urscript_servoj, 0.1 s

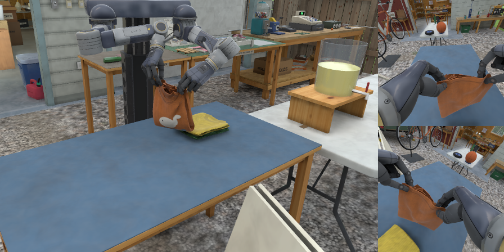R joints 17 91 -83 107 52 -115 140, 481 -62 253, 29 18 -94, 58 -82 2, 0, tips 15 40 123, 24 56 125, 6 56 125, -10 43 55, -22 42 50. L joints 12 80 -59 40 106 -80 -23, 601 -10 252, -41 -36 -84, -57 82 -7, 0, tips 19 -41 123, 22 -59 126, 7 -55 125, -10 -43 56, -22 -42 51. Torso joints 566. Base. Camera 1718 -478 639, -83 37 -41, 40 92 3
servoj([0.2892, 1.5802, -1.4509, 1.8618, 0.9148, -2.0140, 2.4478]) # right
rq_move(254) # right
set_thumb([0.015, 0.040, 0.123]) # right
set_index([0.024, 0.056, 0.125]) # right
set_middle([0.006, 0.056, 0.125]) # right
set_ring([-0.010, 0.043, 0.055]) # right
set_little([-0.022, 0.042, 0.050]) # right
servoj([0.2063, 1.3980, -1.0311, 0.6901, 1.8505, -1.3901, -0.4032]) # left
rq_move(254) # left
set_thumb([0.019, -0.041, 0.123]) # left
set_index([0.022, -0.059, 0.126]) # left
set_middle([0.007, -0.055, 0.125]) # left
set_ring([-0.010, -0.043, 0.056]) # left
set_little([-0.022, -0.042, 0.051]) # left
set_torso([0.566])
set_base([0.000, 0.000, 0.0000])

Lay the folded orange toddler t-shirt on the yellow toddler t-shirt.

servoj([0.2911, 1.5801, -1.4503, 1.8627, 0.9151, -2.0137, 2.4472]) # right
rq_move(255) # right
set_thumb([0.017, 0.051, 0.119]) # right
set_index([0.022, 0.050, 0.123]) # right
set_middle([0.006, 0.050, 0.122]) # right
servoj([0.2049, 1.3987, -1.0314, 0.6890, 1.8504, -1.3903, -0.4029]) # left
rq_move(255) # left
set_thumb([0.019, -0.068, 0.110]) # left
set_index([0.020, -0.041, 0.119]) # left
set_middle([0.005, -0.041, 0.117]) # left
set_ring([-0.010, -0.044, 0.055]) # left
set_little([-0.021, -0.041, 0.052]) # left
set_base([-0.011, 0.040, -0.0328])
